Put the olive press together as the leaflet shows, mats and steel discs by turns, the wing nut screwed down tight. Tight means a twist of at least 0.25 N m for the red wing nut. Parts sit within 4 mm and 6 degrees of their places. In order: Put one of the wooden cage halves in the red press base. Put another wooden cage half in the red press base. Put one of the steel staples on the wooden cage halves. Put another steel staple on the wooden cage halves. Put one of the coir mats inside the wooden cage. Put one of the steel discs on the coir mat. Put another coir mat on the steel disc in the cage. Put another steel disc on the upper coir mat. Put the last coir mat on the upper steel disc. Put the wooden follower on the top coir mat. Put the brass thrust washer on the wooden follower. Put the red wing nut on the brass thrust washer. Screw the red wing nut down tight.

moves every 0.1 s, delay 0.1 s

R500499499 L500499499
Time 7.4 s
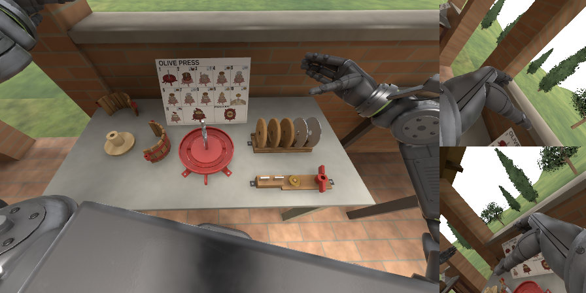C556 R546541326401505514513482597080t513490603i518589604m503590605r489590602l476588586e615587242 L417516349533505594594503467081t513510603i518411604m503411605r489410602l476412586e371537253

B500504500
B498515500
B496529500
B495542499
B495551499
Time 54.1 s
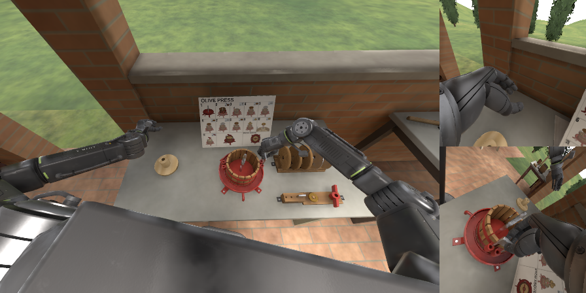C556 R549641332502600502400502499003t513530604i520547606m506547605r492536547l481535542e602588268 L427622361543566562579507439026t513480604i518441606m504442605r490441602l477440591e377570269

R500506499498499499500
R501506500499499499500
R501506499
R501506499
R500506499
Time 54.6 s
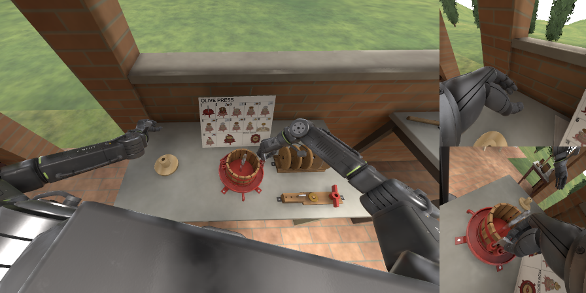C556 R549644332503600500400503497003t513530604i520547606m506547605r492536547l481535542e600588269 L427622361543566562579507439026t513480604i518441606m504442605r490441602l477440591e377570269

R500507499
R500507499
R500507498
R501506498
R501506499t501510497i499495498m499496498
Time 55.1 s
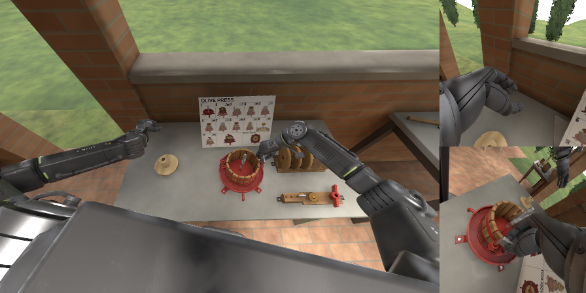C556 R549647332503600500400503497003t513530604i520547606m506547605r492536547l481535542e599590269 L427622361542566562579507439026t513480604i518441606m504442605r490441602l477440591e377570269

R501506499
R500507499
R500507499
R500506499
R501506499
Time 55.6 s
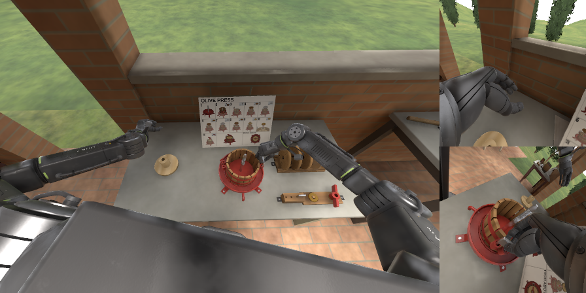C556 R549650333503600500400503497003t513531604i520547606m505547605r492536547l481535542e598591269 L427622361542566562579507439026t513480604i518441606m504442605r490441602l477440591e377570269

R501505499
hold
R500501499
hold
R500500498
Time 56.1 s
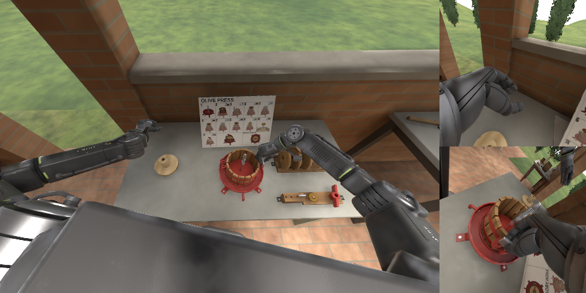C556 R549651333503600500400503497003t513531604i520547606m505547605r492536547l481535542e597591269 L427622361542566562579507439026t513480604i518441606m504442605r490441602l477440591e377570269

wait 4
Rt501507498i499496499m500497499
R501499499t500502500i500499500m500499500
Rt500499500i500501500m500501500
Rt500499500i500501500m500501500
R500499499t500498500i500502500m500502500
R500497499t500498500i500503500m500503500
R501490498500501500500t500494500i500507500m500506500r500500501l500500501
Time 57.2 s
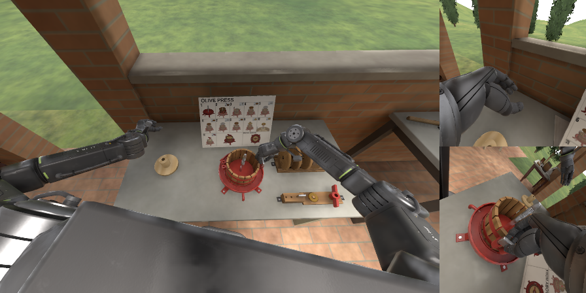C556 R549651333503600500400503497009t513528605i520549606m505550606r492536547l481535542e598591269 L427622361543566562579507439026t513480604i518441606m504442605r490441602l477440591e377570269

R504482497500503500500t500499500i500502500m500501500r500499504l500499503
R514479490499512502500t500495500i500505500m500505500r500497504l501498505
R526480482497523504500r500499504l500499503
R536486474496533505500
R542490470495538506500r500500502l500500501
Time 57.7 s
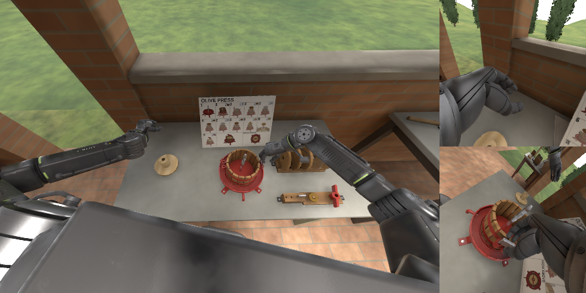C556 R555644328500600498402500520020t512522605i520556606m505556605r492535552l481533547e607589259 L427622361543566562579507439026t513480604i518441606m504442605r490441602l477440591e377570269

R545495467495541506500e537481442
R546498467495541507500r500500502e533476443
R546500467495542507500r500500502l500500501
R545500467495541507500l500500501
R544502467495541506500l500500501
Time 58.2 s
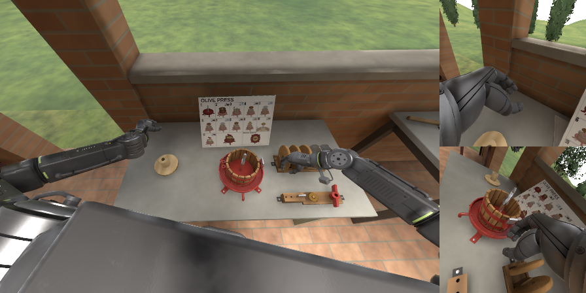C556 R574643315487599494432496573021t512522605i520556606m505557606r492534554l482533548e621578235 L427622361543566562579507439026t513480604i518441606m504442605r490441602l477440591e377570270

R543507468495540506500r500499501l501500502
R541519469495538506500
R539531471496536506500
R534543474496532505500
R529549478497527504500
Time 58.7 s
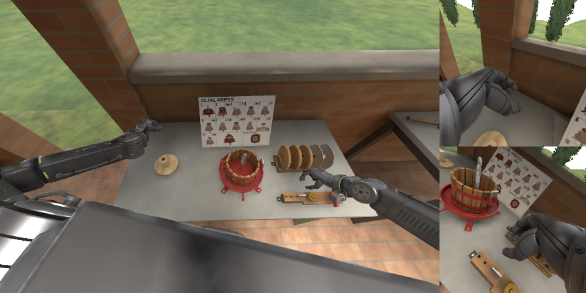C556 R591652302476597498481498598021t512522605i520556606m505557606r492533555l482533550e624569222 L427622361542566562579507439026t513480604i518441606m504442605r490441602l477440591e377570270

R519544485498518502500
R510533492
R503519497
hold
hold
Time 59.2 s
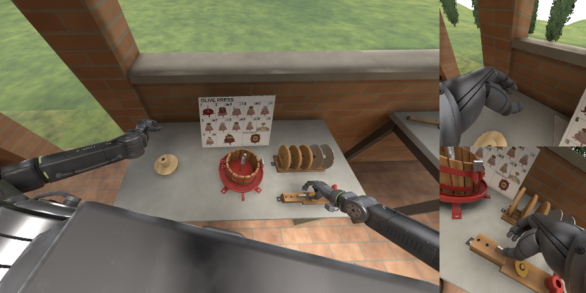C556 R596665299474597500497500600021t512522605i520556606m505557606r492533555l482533550e622575221 L427622361542566562579507439026t513480604i518441606m504442605r490441602l477440591e377570270

R500500499
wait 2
R500504499
R500510499
R500518500
R500524500t500504500i499495500m500497500
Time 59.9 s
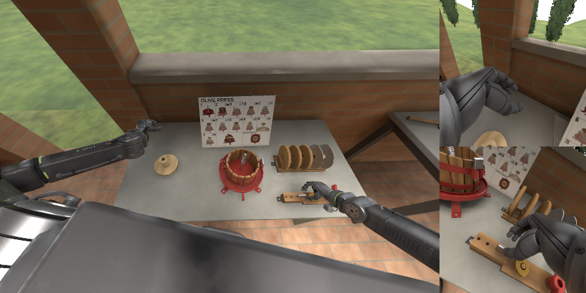C556 R596667299474597500497500600021t512522605i520556606m505557606r492533555l482533550e622577222 L427622361542566562579507439026t513480604i518441606m504442605r490441602l477440591e377570270

R500523500t500506500i499493500m500494500
R500518499t500506500i500493500
Rt500506500i500492500m500494500
R500504499t500506500i500493500m500494500
Rt500506500i500493499m500494500
